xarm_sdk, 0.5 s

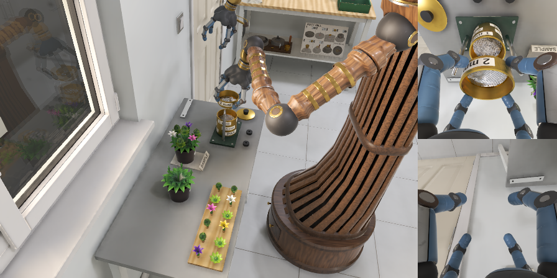R 676 -400 339, 35 -9 -93, 82 51 26, 111, tips 0 -65 178, 64 0 178, 0 66 179, -65 0 178. L 596 -28 220, 31 -6 -95, -52 83 -22, 98, tips 0 59 178, 59 0 178, 0 -59 179, -58 0 179. Camera 617 1286 1098, 4 -75 -66, -100 -6 2
right.set_servo_cartesian([675.8, -399.9, 338.7, 164.7, 14.5, 118.2])
right.set_gripper_position(481)
right.move_thumb(0.0, -64.6, 178.4)
right.move_index(64.5, -0.1, 178.4)
right.move_middle(-0.1, 65.5, 179.2)
right.move_ring(-64.7, 0.3, 178.4)
left.set_servo_cartesian([596.2, -27.9, 219.8, -166.7, 13.2, -144.7])
left.set_gripper_position(426)
left.move_thumb(0.0, 58.8, 178.3)
left.move_index(59.1, 0.1, 178.4)
left.move_middle(0.0, -58.7, 178.5)
left.move_ring(-58.2, 0.4, 178.6)

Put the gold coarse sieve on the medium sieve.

right.set_servo_cartesian([676.1, -399.7, 338.5, 164.7, 14.5, 118.2])
right.set_gripper_position(480)
right.move_thumb(0.0, -65.1, 178.4)
right.move_index(64.8, -0.1, 178.5)
right.move_middle(-0.1, 65.4, 179.2)
right.move_ring(-65.0, 0.4, 178.4)
left.set_servo_cartesian([593.9, -27.9, 205.5, -166.9, 12.7, -144.8])
left.set_gripper_position(363)
left.move_thumb(0.0, 48.4, 176.0)
left.move_index(43.4, -0.3, 174.8)
left.move_middle(-0.1, -42.6, 175.2)
left.move_ring(-42.7, 0.1, 175.2)
